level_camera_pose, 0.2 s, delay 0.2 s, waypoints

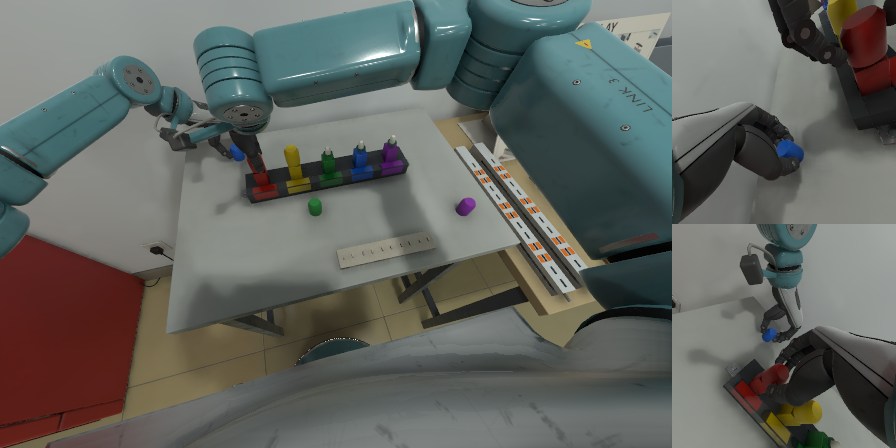R -162 326 339, 0 100 0, -40 0 91, 30, tips 15 24 124, 24 69 125, 6 69 126. L -253 399 442, 0 100 0, -72 0 -70, 21, tips 14 -29 124, 24 -66 125, 5 -66 125. Base. Camera 424, 0 87 50, 100 0 0
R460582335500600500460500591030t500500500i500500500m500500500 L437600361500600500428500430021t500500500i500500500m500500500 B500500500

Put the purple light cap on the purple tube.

R471572333500600500459501591047t500491500i500508500m500509500 L437599361500600500429500430007t502479493i498512497m500510496
